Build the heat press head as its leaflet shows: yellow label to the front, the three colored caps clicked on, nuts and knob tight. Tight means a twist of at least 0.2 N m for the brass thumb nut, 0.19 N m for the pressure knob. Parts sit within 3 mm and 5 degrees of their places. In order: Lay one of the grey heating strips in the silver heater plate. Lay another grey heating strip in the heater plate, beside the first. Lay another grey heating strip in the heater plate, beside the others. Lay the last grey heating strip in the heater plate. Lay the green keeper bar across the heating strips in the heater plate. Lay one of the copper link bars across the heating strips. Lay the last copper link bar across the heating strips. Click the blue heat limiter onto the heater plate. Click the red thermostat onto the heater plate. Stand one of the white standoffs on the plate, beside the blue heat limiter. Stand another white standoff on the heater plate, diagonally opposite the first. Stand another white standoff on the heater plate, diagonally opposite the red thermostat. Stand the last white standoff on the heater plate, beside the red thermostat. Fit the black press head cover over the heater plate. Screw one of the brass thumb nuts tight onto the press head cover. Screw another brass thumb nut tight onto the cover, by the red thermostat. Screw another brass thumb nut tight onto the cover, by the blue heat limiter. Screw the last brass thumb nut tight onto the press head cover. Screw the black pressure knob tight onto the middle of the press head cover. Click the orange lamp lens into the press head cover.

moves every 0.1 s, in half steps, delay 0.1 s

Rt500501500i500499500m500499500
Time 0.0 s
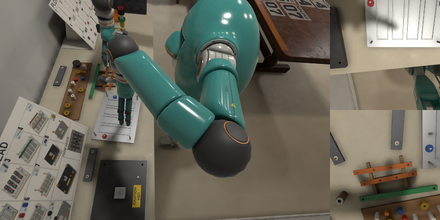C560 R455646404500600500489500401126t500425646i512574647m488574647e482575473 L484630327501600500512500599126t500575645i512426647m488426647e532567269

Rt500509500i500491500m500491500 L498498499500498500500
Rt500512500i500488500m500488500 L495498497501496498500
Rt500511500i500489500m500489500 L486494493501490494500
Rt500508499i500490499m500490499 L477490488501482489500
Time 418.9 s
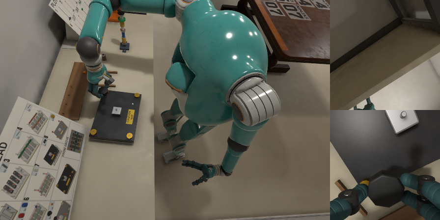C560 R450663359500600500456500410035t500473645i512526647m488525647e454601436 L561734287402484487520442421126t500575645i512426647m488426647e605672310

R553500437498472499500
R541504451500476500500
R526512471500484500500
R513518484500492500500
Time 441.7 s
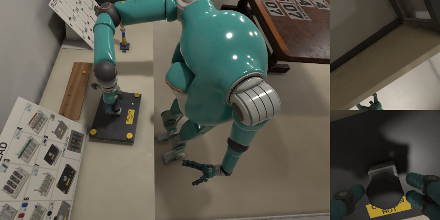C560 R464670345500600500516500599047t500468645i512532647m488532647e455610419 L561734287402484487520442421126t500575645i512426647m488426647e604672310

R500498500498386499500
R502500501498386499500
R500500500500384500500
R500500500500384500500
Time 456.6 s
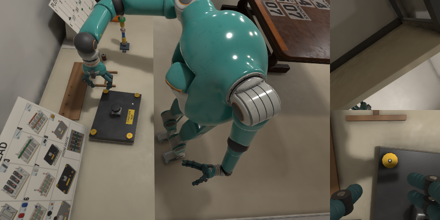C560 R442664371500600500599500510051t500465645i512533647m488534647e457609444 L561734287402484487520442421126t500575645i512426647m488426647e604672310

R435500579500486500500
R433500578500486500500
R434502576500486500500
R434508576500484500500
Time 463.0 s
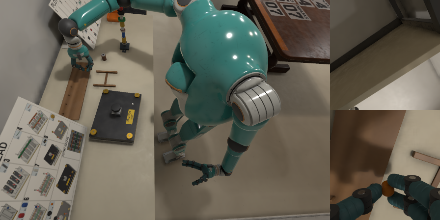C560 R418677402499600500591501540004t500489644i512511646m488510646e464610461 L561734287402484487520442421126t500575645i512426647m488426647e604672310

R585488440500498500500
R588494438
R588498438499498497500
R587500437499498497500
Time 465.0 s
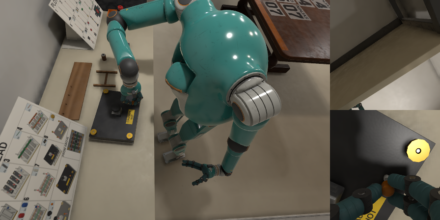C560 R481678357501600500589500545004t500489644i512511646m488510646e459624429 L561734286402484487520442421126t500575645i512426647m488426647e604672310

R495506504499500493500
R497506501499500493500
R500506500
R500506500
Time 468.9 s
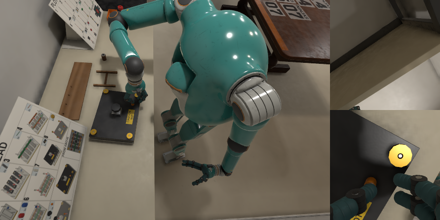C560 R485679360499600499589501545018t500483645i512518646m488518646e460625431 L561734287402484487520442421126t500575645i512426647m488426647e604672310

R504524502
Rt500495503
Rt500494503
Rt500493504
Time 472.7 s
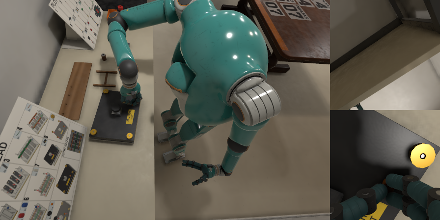C560 R480680358500600500589500545000t500494643i512509646m488508645e460625430 L561734287402484487520442421126t500575645i512426647m488426647e604672310

R502510501
Rt500501500m500500499
Rt500501499m500501500
hold
Rm500500501
Rt500499500i500498499
Rt500495501i500502500m500504501
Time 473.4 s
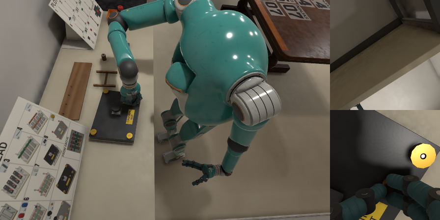C560 R480681358500600500589501545000t500493643i512509646m488508645e460625430 L562734287402484487520442421126t500575645i512426647m488426647e604672310

Rt500490502i500507500m500508501
Rt500489503i500508501m500510502
Rt500490502i500509501m500510502
Rt500495501
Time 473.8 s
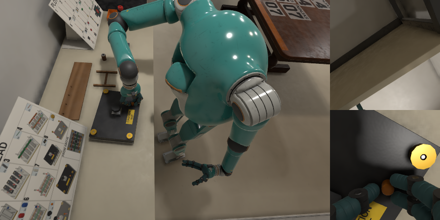C560 R480682358500600500589500545015t500484645i512515646m488515646e460626430 L561734286402484487520442421126t500575645i512426647m488426647e604672310

Rt500498500i500502500m500502500
hold
R502496501m500499500
R505486503
R511480506
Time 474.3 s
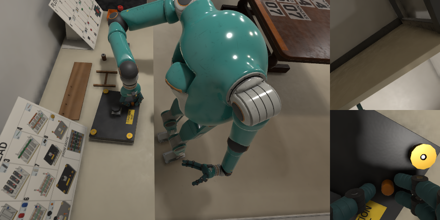C560 R481681358500600500589500545021t500480646i512519647m488519647e460625430 L561734287402484487520442421126t500575645i512426647m488426647e604672310

R514480507
R518484509
R520492510
R518500509
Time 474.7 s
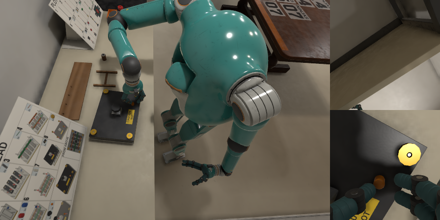C560 R483677359500600500589501545021t500480646i512519647m488518647e460624431 L561734287402484487520442421126t500575645i512426647m488426647e604672310

R511504506
R504504502
hold
hold
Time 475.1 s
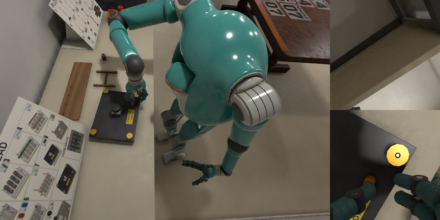C560 R486677361500600500589500545021t500480646i512519647m488518647e460625431 L561734287402484487520442421126t500575645i512426647m488426647e604672310

hold
R500504500
R500508500
R500512500
R500514500
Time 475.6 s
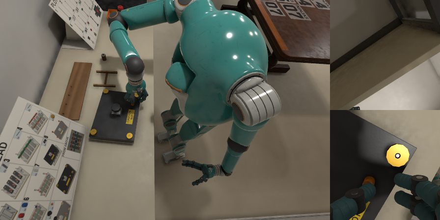C560 R486679361500600500589500545021t500481646i512519647m488518647e460626431 L561734286402484487520442421126t500575645i512426647m488426647e604672310

R502520501
R504526502t500499501
hold
R507524504t500497503
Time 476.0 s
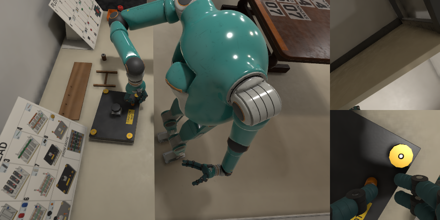C560 R485679360498600498589503545017t500484643i512519647m488518647e460626431 L562734287402484487520442421126t500575645i512426647m488426647e604672309

Rt500496503
Rt500495504
R507522504t500494504
R507512504
R505502503t500493504
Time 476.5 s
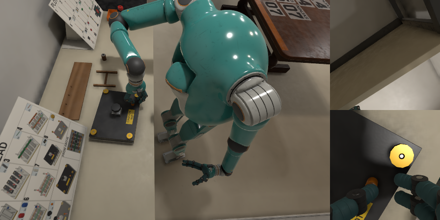C560 R485679360497600498589503545018t500483644i512519647m488518647e460626431 L562734287402484487520442421126t500575645i512426647m488426647e604672309

R502496501
R498490499t500495503
R488492494
R479498489t500502499
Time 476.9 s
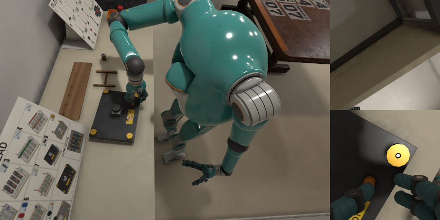C560 R486678361499600499589501545024t500478647i512519647m488518647e460626431 L561734286402484487520442421126t500575645i512426647m488426647e604672310

R477512488t500504498
R479520489
R486522493
R495516497t500501499
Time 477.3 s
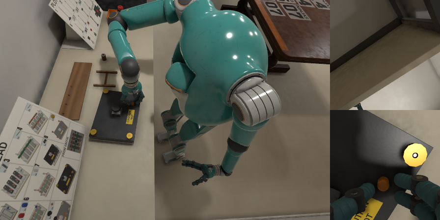C560 R481680358500600500589500545021t500480646i512519647m488518647e460625430 L561734286402484487520442421126t500575645i512426647m488426647e604672310

R500510500
hold
hold
hold
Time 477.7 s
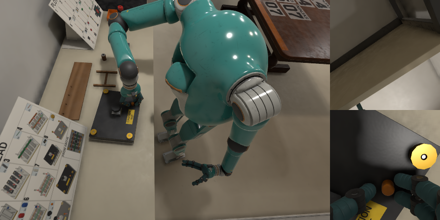C560 R480682358500600500589500545020t500481645i512519647m488518647e460626430 L561734286402484487520442421126t500575645i512426647m488426647e604672310

Rt500505500i500495500m500495500
hold
Rt500505500i500495500m500495500
Rt500505500i500495500m500494500
Rt500505500i500495500m500495500
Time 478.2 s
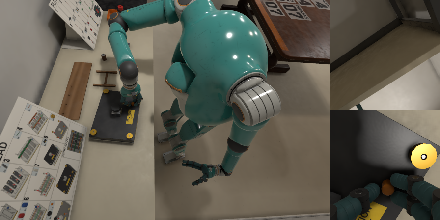C560 R480682358500600500589500545011t500486645i512514647m488513647e460626430 L561734286402484487520442421126t500575645i512426647m488426647e604672310

Rt500505500i500495500m500494500
Rt500502499i500498499m500498499
Rt500506496i500495497m500495497
Rt500511495i500491496m500491496
Rt500513494i500490496m500490496
R500498500t500512495
R500494500
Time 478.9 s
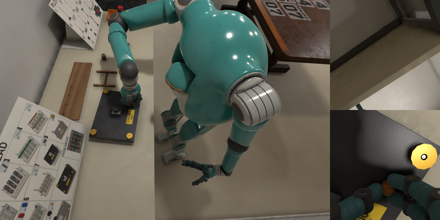C560 R480682358500600500589500545003t500490645i512511646m488509646e460626430 L561734286402484487520442421126t500575645i512426647m488426647e604672310

R500492500
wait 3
Rt500506497i500495498m500496498
Rt500499500i500499500m500499500
Rt500498500i500501500m500502500
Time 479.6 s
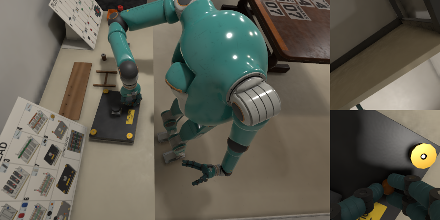C560 R480681358500600500589500545003t500490645i512511646m488509646e460626430 L561734286402484487520442421126t500575645i512426647m488426647e604672310

Rt500497500i500503500m500503500
Rt500496500i500504500m500504500
Rt500492500i500508499m500509499
Rt500485500i500516499m500518499
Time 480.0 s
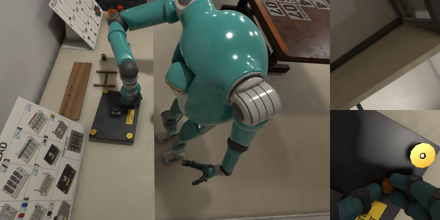C560 R480681358500600500589500545009t500487645i512514647m488512647e460626430 L561734287402484487520442421126t500575645i512426647m488426647e604672310

Rt500478500i500522500m500523500
Rt500481500m500520500
hold
Rm500506500
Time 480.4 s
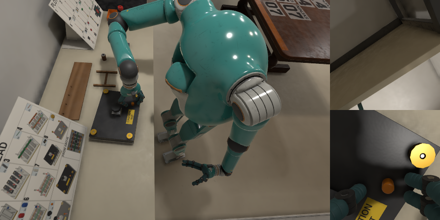C560 R480681358500600500589500545049t500466645i512533647m488532646e460626430 L561734287402484487520442421126t500575645i512426647m488426647e604672310

hold
Rt500499500
hold
R500492500
R500480500
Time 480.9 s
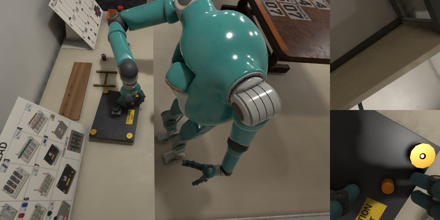C560 R480680358500600500589500545059t500461645i512538647m488538646e460626430 L561734287402484487520442421126t500575645i512426647m488426647e604672310

R500462500
R500444500
R500426500e482454491
R501412503e478430491
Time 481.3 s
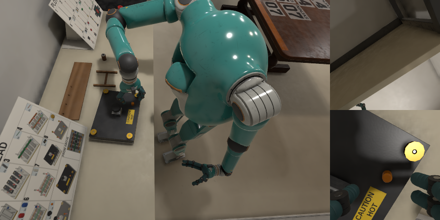C560 R480671358500600500589500545059t500461645i512538647m488538646e459622430 L561734286402484487520442421126t500575645i512426647m488426647e604672310

R502406505e479416493
R502404510e482406500
R504416518e488412510
R506430523e495436518
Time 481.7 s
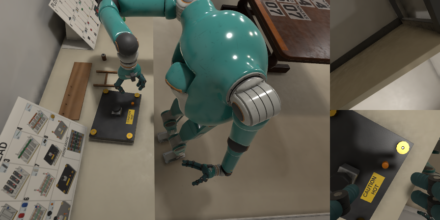C560 R481651360499600500589501545059t500461645i512538647m488538646e454605429 L561734286402484487520442421126t500575645i512426647m488426647e604672310

R508454533
R510478546
R511496548
R508504540
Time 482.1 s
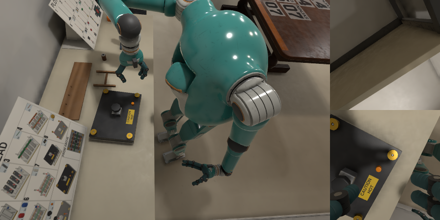C560 R483643369500600500589501545059t500461645i512538647m488538646e454595438 L561734287402484487520442421126t500575645i512426647m488426647e604672310

R505506525
hold
hold
R500500500
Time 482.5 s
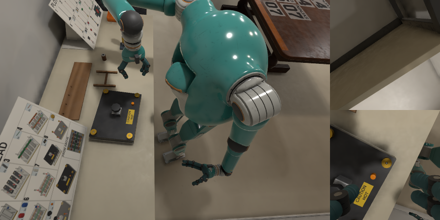C560 R484643372500600500589500545059t500461645i512538647m488538646e455596441 L561734286402484487520442421126t500575645i512426647m488426647e604672310

hold
hold
hold
hold
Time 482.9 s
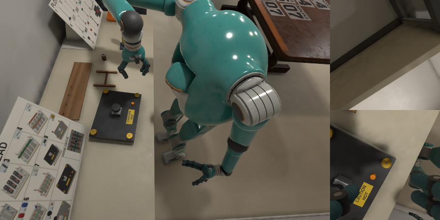C560 R484643373500600500589500545059t500461645i512538647m488538646e455596441 L561734287402484487520442421126t500575645i512426647m488426647e604672310

hold
hold
hold
hold
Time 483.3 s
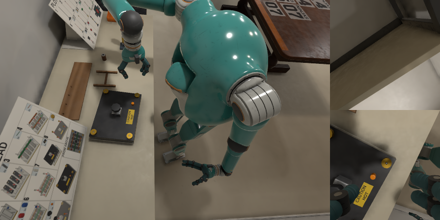C560 R484643373500600500589500545059t500461645i512538647m488538646e455596441 L561734287402484487520442421126t500575645i512426647m488426647e604672310

done
